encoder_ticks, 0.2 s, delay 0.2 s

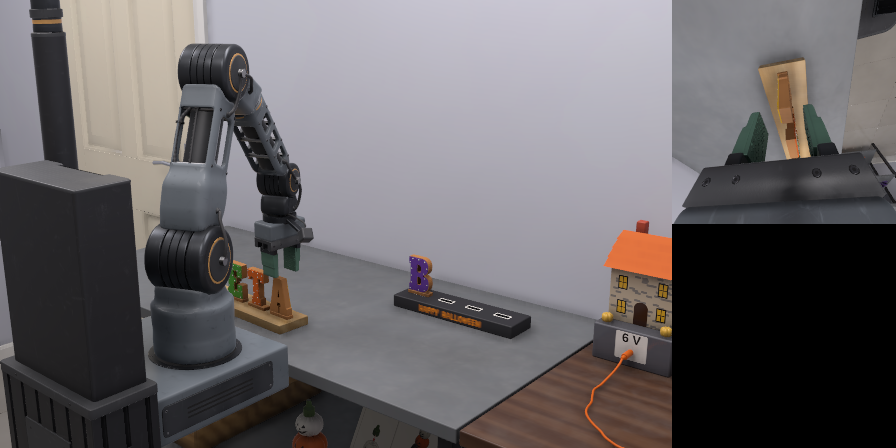R joints -21 15 125 1 39 114, 397 134 129, 1 1 -100, -100 5 -1, 46. Torso joints 544. Base. Camera -773 -1086 679, 71 65 -26, 67 -74 -2
1804,2219,3468,2057,2497,3344,46,544,0,0,2048

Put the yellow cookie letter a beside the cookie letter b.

1802,2247,3478,2059,2460,3345,38,544,0,0,2048
